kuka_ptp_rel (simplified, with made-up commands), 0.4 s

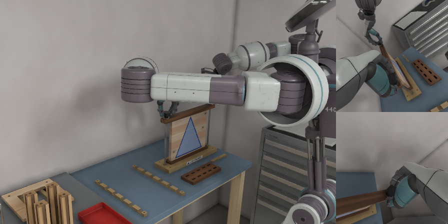R joints 109 53 -107 117 55 -88 106, 660 -263 319, 0 0 -100, 77 -64 0, 45, tips 22 26 153, 30 92 154, 6 93 154. L joints 101 43 -97 94 119 -58 -53, 662 83 318, 1 1 -100, 8 100 1, 46, tips 21 -26 153, 30 -91 154, 6 -93 154. Torso joints 556. Base. Camera -467 1262 894, 65 -68 -33, -72 -70 3

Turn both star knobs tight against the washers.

R: PTP_REL {A1 0.17, A2 1.38, A3 0.03, A4 0.85, A5 -1.08, A6 3.59, A7 -5.38}
R: GRIP(51.0)
R: SET_thumb({thumb_x -0.2, thumb_y -3.2, thumb_z -0.2})
R: SET_index({index_x 0.0, index_y 2.4, index_z 0.0})
R: SET_middle({middle_x -1.0, middle_y 0.7, middle_z 0.0})
L: PTP_REL {A1 5.09, A2 2.91, A3 -6.66, A4 7.72, A5 -14.12, A6 12.32, A7 30.07}
L: GRIP(51.3)
L: SET_thumb({thumb_x -0.5, thumb_y 3.9, thumb_z 0.2})
L: SET_index({index_x 0.0, index_y -2.7, index_z 0.0})
L: SET_middle({middle_x 0.0, middle_y -1.5, middle_z -0.1})
